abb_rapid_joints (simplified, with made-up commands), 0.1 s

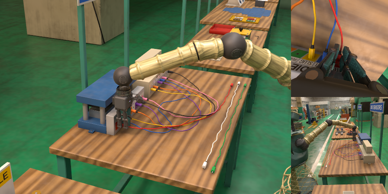R joints 121 -3 -22 54 21 -70 25, 978 -331 906, -1 1 -100, 67 75 0, 13. Torso joints 486. Base. Camera 1402 1054 1715, -32 -85 -42, -94 35 2
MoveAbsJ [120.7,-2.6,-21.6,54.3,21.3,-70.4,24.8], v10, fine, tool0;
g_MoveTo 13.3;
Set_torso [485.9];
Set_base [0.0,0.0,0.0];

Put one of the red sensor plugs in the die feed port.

MoveAbsJ [120.1,-2.0,-21.6,52.9,21.2,-70.1,24.6], v60, fine, tool0;
g_MoveTo 0.0;
Set_base [0.2,0.0,0.0];
